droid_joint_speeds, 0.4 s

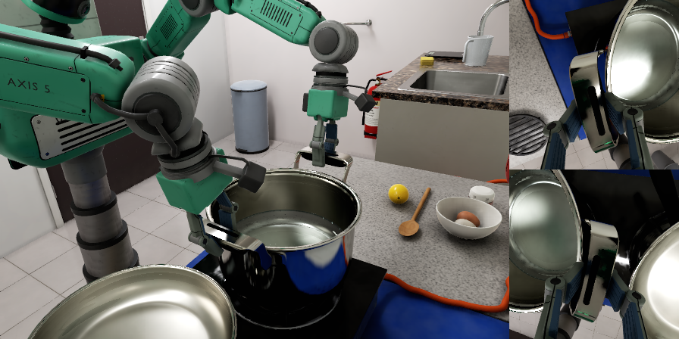R joints 125 24 46 77 -42 -63 37, 619 -201 307, 7 23 -97, -8 -97 -24, 22. L joints 130 -14 0 61 25 -65 -4, 644 101 307, 3 -24 -97, -8 -97 24, 22. Torso joints 319. Base. Camera 900 -536 621, -49 75 -44, 85 52 -5

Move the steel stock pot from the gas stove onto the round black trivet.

[-0.05, 0.08, 0.24, 0.02, -0.20, -0.14, 0.14, 1.00, 0.07, 0.01, 0.00, 0.03, 0.00, -0.04, 0.00, 0.89, -0.001, -0.001, 0.000, 0.001]
